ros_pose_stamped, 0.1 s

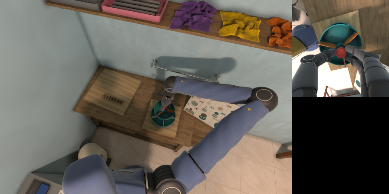R 595 -357 276, 2 0 -100, 74 -67 1, 27, tips 0 -26 177, 15 23 178, -15 24 178. Base. Camera 108 -148 1371, 48 -5 -88, -11 -99 0
pose: {position: {x: 0.5951, y: -0.3573, z: 0.2764}, orientation: {x: 0.914, y: 0.405, z: 0.008, w: 0.001}}
gripper: {position: 0.0270}
thumb: {thumb_x: 0.0000, thumb_y: -0.0257, thumb_z: 0.1770}
index: {index_x: 0.0152, index_y: 0.0235, index_z: 0.1784}
middle: {middle_x: -0.0152, middle_y: 0.0243, middle_z: 0.1781}
base: {forward: 0.0000, left: 0.0000, turn_left: 0.000}

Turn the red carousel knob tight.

pose: {position: {x: 0.5953, y: -0.3568, z: 0.2759}, orientation: {x: 0.955, y: 0.297, z: 0.008, w: 0.001}}
gripper: {position: 0.0207}
thumb: {thumb_x: 0.0000, thumb_y: -0.0242, thumb_z: 0.1765}
index: {index_x: 0.0152, index_y: 0.0197, index_z: 0.1784}
middle: {middle_x: -0.0152, middle_y: 0.0195, middle_z: 0.1781}
